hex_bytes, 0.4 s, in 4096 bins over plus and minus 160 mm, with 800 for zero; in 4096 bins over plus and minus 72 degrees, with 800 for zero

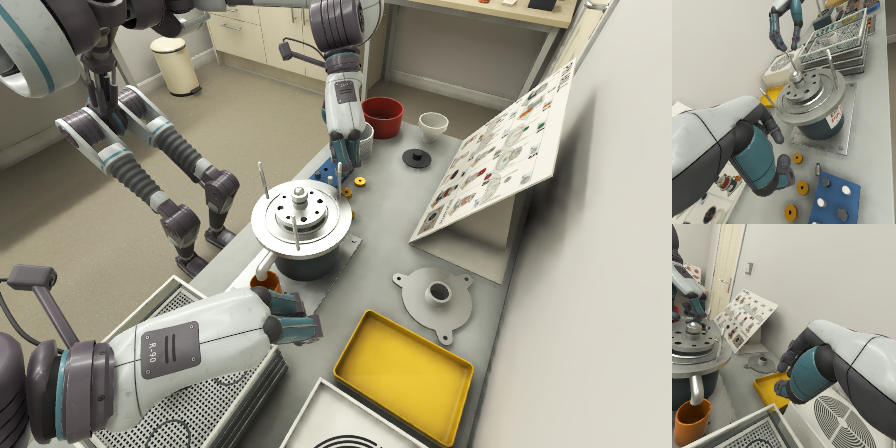R -62 360 135, 36 87 32, 89 -43 16, 15, tips 21 40 153, 30 76 154, 6 75 154. L 11 414 492, 1 100 -5, -22 5 97, 11, tips 24 -36 134, 26 -80 136, 9 -54 93. Base. Camera 540, 0 77 63, 100 -1 0

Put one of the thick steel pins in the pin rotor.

800800800800800800E028008008008008008008008008007C78818D08087E1638E88800800800800800800800800800800800800
